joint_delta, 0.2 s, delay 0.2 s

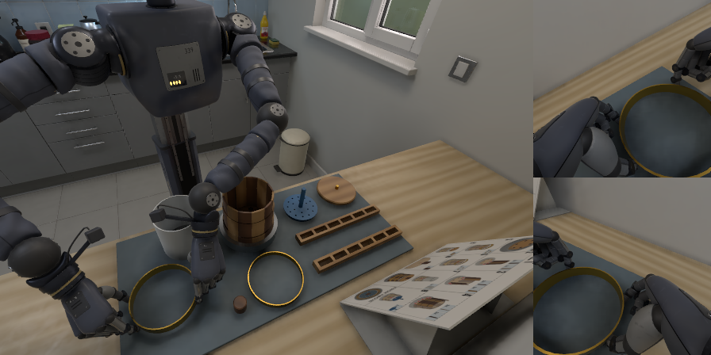R joints 46 76 -80 96 74 -16 38, 506 -373 918, 4 41 -91, 99 -11 -1, 38, tips 13 10 124, 14 83 125, 6 44 74, -10 40 66, -21 39 59. L joints 62 -10 -92 61 34 -50 74, 537 -231 918, -8 -24 -97, -95 31 0, 39, tips 12 -10 124, 14 -83 126, 6 -43 74, -10 -40 66, -21 -39 60. Torso joints 822. Base. Camera 843 -290 1530, -56 49 -67, 63 78 5

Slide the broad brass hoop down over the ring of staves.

R601493503557522394500499t502501500i501499500m500500499r500500499l500501499 L554593535655523418558498t503498500i501500500m500500498r500500499l500500499 B500500500
